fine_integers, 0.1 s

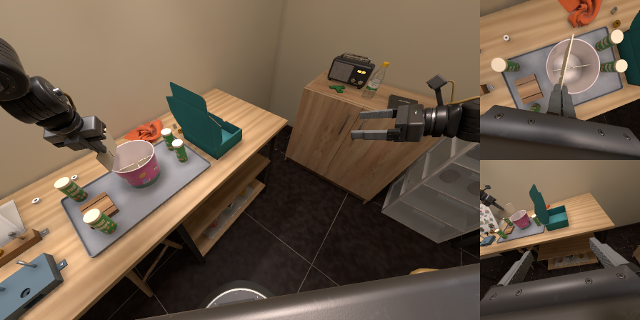R 480 -392 311, 59 67 -44, 72 -69 -8, 110. L 559 361 232, 30 5 -95, 17 -99 0, 1. Base. Camera 128 -9 617, 65 -8 -75, -13 -99 0
47970,-39156,31139,-21591,-8659,-12953,11000,55881,36112,23213,-30668,-2614,-4845,99,0,0,0

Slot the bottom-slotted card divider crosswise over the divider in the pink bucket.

47958,-39201,31138,-21577,-8658,-12955,11000,57726,34500,22502,-30138,-4973,-4760,28,1,0,-3
